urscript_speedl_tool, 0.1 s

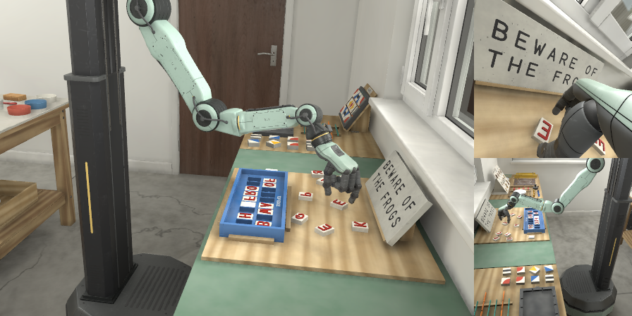R 338 558 1276, 1 100 -2, 72 -2 -69, 40, tips 19 15 149, 19 97 150, 8 53 89, -13 48 80. Base. Camera 614, 1 33 94, 100 -3 0

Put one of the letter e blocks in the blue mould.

speedl(in_tool([0.001, 0.003, -0.001, 0.00, 0.00, 0.00]), a=5)
rq_move(166)
set_thumb([0.000, 0.000, 0.000])
set_index([0.000, 0.000, 0.000])
set_middle([0.000, 0.000, 0.000])
set_ring([0.000, 0.000, 0.000])
set_base([0.000, 0.000, 0.00])
